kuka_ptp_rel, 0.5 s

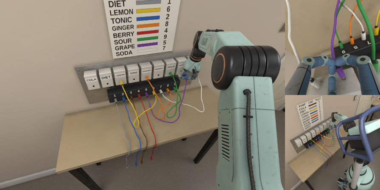R joints 24 37 63 9 63 -63, 598 -244 1030, 18 0 -98, 79 60 15, 0, tips 0 0 132, 8 9 130, -9 4 131. Torso joints 262. Base. Camera 52 187 1515, 69 -20 -69, -28 -96 0

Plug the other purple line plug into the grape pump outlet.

PTP_REL {A1 -0.15, A2 -0.31, A3 -0.63, A4 0.07, A5 0.12, A6 0.16}
GRIP(15.2)
